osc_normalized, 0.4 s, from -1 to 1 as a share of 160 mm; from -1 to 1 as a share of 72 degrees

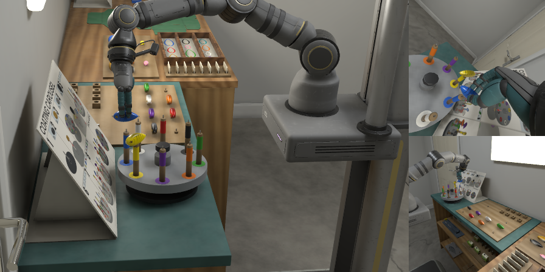R 581 188 199, 0 -1 -100, 11 99 -1, 11, tips 13 28 104, 20 51 105, 6 52 105. Base. Camera 619 1561 785, -15 -89 -43, -99 14 5

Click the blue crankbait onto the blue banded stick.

[0.001, 0.006, -0.032, -0.001, 0.002, 0.003, 1.00, 0.000, 0.000, 0.000, 0.000, 0.000, 0.000, 0.000, 0.000, 0.000, 0.000, 0.000, 0.000]
